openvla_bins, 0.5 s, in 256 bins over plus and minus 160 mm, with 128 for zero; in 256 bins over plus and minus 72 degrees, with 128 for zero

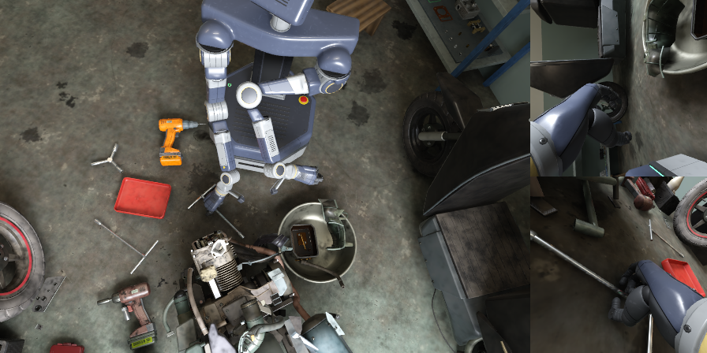R -246 162 1687, -11 36 92, -69 64 -34, 14, tips 17 26 107, 17 68 108, 6 43 74, -10 40 66, -21 39 60. L 198 -17 1512, 34 -27 90, -86 -47 18, 60, tips 15 -10 124, 24 -85 125, 6 -84 126, -10 -40 66, -21 -39 59. Base. Camera 1641, 11 -37 -92

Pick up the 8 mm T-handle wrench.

128 129 130 128 128 128 19 128 132 128 128 125 128 128 128 128 128 128 128 128 128 128 128 128 128 128 128 128 159 128 128 128 128 128 128 128 128 128 128 128 128 128 128 128 128 128 128
